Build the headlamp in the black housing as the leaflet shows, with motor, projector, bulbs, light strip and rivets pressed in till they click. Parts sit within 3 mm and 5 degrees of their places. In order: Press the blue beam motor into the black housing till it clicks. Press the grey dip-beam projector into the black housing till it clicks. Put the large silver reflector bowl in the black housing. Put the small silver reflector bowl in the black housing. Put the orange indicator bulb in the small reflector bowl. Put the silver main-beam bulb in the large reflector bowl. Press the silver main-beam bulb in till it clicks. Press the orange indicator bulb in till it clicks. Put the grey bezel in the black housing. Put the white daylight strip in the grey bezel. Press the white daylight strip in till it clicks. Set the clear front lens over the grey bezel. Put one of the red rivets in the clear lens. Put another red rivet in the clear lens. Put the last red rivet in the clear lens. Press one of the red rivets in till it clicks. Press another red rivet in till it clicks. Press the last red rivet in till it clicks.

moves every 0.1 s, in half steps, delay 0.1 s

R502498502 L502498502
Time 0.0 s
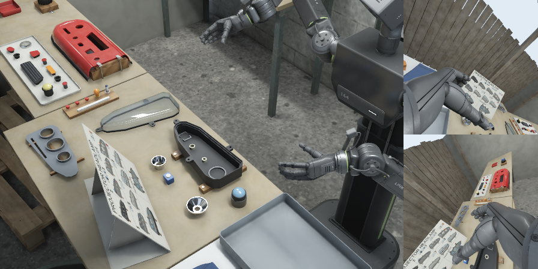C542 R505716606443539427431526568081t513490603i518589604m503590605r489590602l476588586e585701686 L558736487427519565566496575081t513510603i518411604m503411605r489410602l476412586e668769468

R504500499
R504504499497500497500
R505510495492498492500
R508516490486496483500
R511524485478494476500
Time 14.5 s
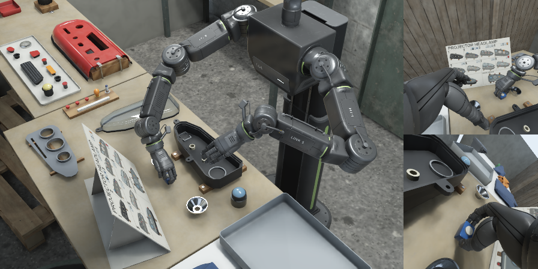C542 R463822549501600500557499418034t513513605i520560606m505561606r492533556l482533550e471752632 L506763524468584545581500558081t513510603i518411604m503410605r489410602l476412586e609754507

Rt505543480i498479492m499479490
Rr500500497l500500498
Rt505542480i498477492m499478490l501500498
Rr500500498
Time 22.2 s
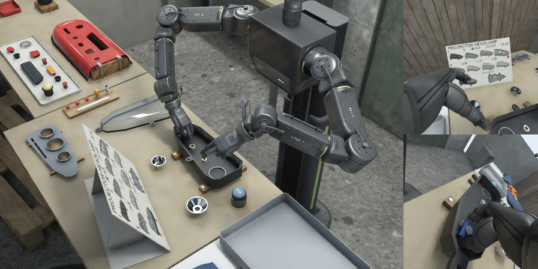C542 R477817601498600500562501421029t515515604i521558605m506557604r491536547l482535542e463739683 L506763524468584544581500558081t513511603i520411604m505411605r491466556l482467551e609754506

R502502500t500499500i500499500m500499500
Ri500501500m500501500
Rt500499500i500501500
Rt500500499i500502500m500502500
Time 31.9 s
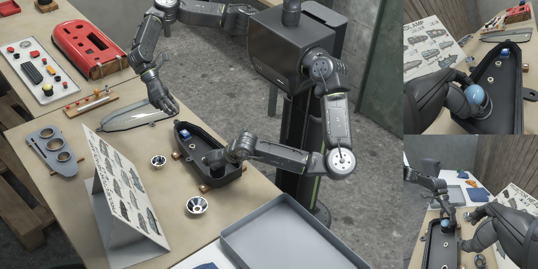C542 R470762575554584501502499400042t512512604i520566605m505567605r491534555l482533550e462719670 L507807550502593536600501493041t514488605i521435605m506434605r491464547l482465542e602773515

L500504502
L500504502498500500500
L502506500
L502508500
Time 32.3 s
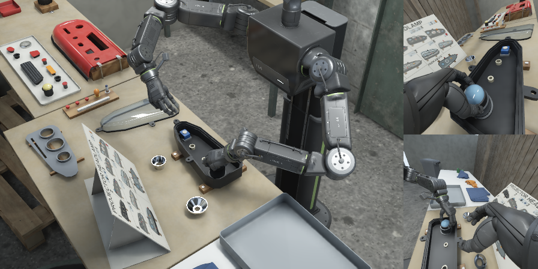C542 R470762575554584501502499400042t512512604i520566605m505567605r491534555l482533550e462719670 L507808550502594533600500493041t514488605i521435605m506434605r491464547l482465542e602773515

L502510502
L502510502
L502510502
L502512502
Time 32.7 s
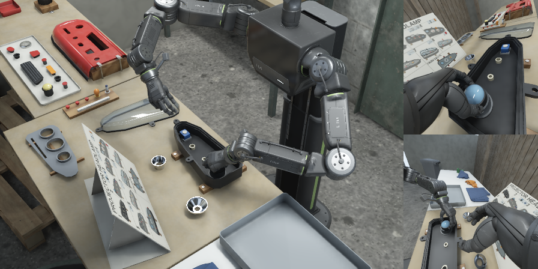C542 R470762575554584501502499400042t512512604i520566605m505567605r491534555l482533550e462719670 L507810550502594533600500493041t514488605i521434605m506434605r491464547l482465542e602774515

L502518502
L502524502
L502528502
Lt503456482i497522494m498521493
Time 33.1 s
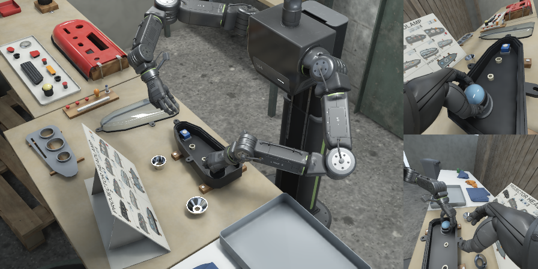C542 R470762575554584501502499400042t512512604i520566605m505567605r491534555l482533550e462719670 L507811550501594533600502493041t515489605i521435605m506435604r491464547l482465542e602774516

L504526501
hold
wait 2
L504516501500500498500
L504506499
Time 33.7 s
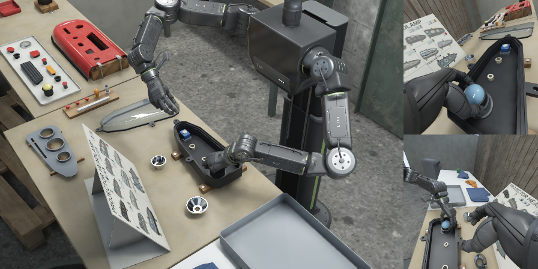C542 R470762575554584501503499400042t512512604i520566605m505567605r491534555l482533550e462719669 L507811550501594533600502493041t515489604i522435605m506435604r491464547l482465542e602774516

L502502500500500500500
L502500500t501465490i497517497m499516496
Lt500487499i499506500m500505499
L502500500t500501500i500499500m501500500
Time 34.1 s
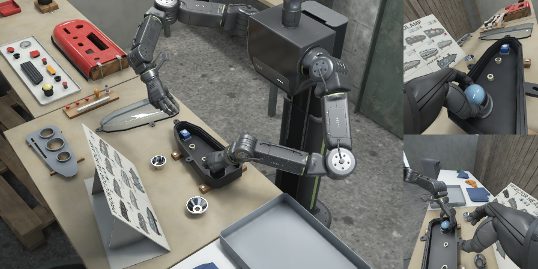C542 R470762575554584501502499400042t512512604i520566605m505567605r491534555l482533550e462719670 L507811550501594533600502492042t515489604i521434605m505435605r491464547l482465542e602774516

Lt500501500m501499500
Lt500501499i500498499m500498499
Lt500501500i500498500m500498500
Lt499505500i500495500m500494500r500501501l500500501
Lt498510500i499490501m500490501l501502502
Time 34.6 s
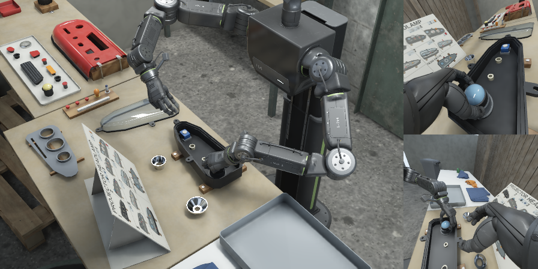C542 R470762575554584501502499400042t512512604i520566605m505567605r491534555l482533550e462719670 L507811550501594533600502492048t516492604i521432605m506432604r491464547l482465542e603774516

Lt498506500i499493500m500492500r500502505l500501503
Lt498502500i499497500m499497500r500501503l501501505
Lt499498500r500501503l500501505
Lr500500504
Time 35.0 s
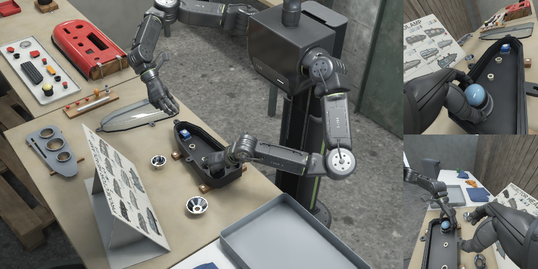C542 R470762575554584501502499400042t512512604i520566605m505567605r491534555l482533550e462719670 L507811550501594533600502492062t513499604i520424605m505424605r491466551l482467546e603774516

L504496501
L504478501r500500503l501500502
L504458501t499502500i500497500m500497500
L499444496498500500500t499508500i500492500m500491500r500500501
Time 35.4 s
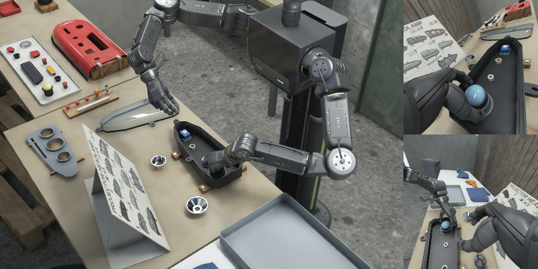C542 R470762575554584501502499400042t512512604i520566605m505567605r491534555l482533550e462719670 L508809550501594533600502492060t513497604i520425605m505425605r491466554l482467550e603774515

L493442485496502499500t500512499i499490500m500487500
L478452458492502500500t500510499
L466470430488504501500i500494499
L455488412484504502500i500497499
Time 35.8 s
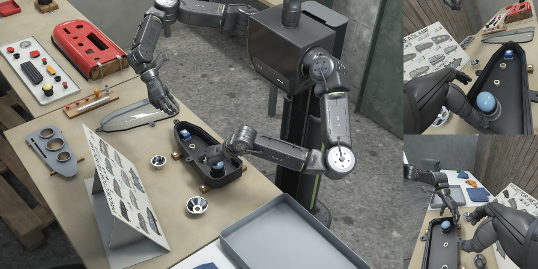C542 R470762575554584501502499400042t512512604i520566605m505567605r491534555l482533550e462719670 L505800545501595530600502492081t513509604i520414605m505413605r491466555l482467550e600770513

L451500402482504500500
L449514401478504501500
L452528404474504502500
L458546415470504503500
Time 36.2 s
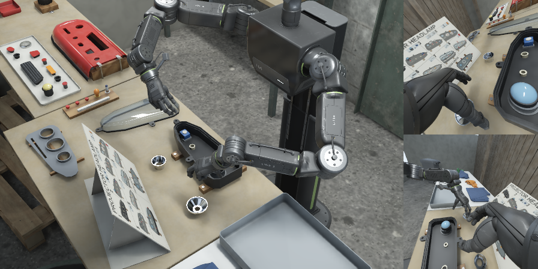C542 R470762575554584501502499400042t512512604i520566605m505567605r491534555l482533550e462719670 L496800527502598519599500488081t513510603i520412604m505412605r491466555l482467550e593767512

L466558430472502502500
L477560454478502503500
L488552474484502504500
L496538491488500503500
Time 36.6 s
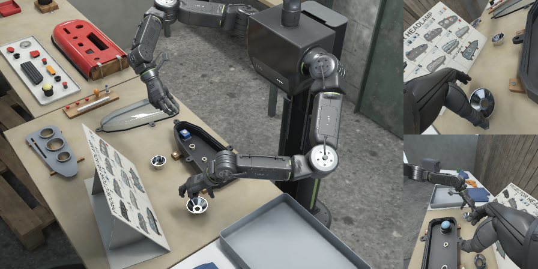C542 R470762575554584501502499400042t512512604i520566605m505567605r491534555l482533550e462719670 L490810515501600504599500486081t513510603i520412604m505412605r491466555l482467550e587768513

L500524498
L502514500496500501500
L502508502
L502504502
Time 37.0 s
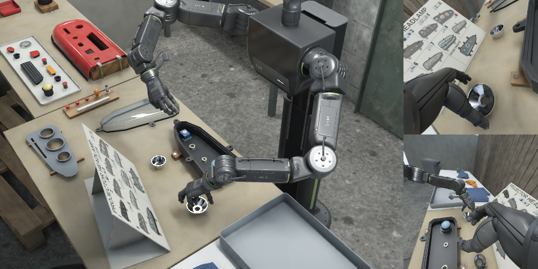C542 R470762575554584501502499400042t512512604i520566605m505567605r491534555l482533550e462719670 L490815514500600500599500486081t513510603i520412604m505412605r491466555l482467550e587770514

hold
hold
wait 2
L500510502
L500522502
